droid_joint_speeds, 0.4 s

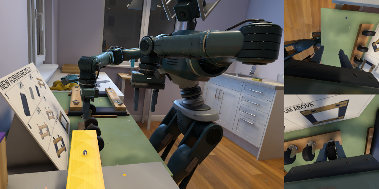R joints 78 -4 -89 60 -102 86 62, 499 73 76, 1 0 -100, 4 -100 0, 26. L joints 109 72 -110 136 -87 85 -36, 314 262 170, 0 0 -100, 99 -15 0, 49. Torso joints 380. Base. Camera 542 867 370, -32 -92 -23, -95 31 11

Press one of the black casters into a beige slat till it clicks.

[0.18, 0.54, 0.10, 0.57, 0.15, 0.19, -0.43, 0.88, 0.00, 0.00, 0.00, 0.00, 0.00, 0.00, 0.00, 0.55, 0.000, 0.000, 0.000, 0.000]
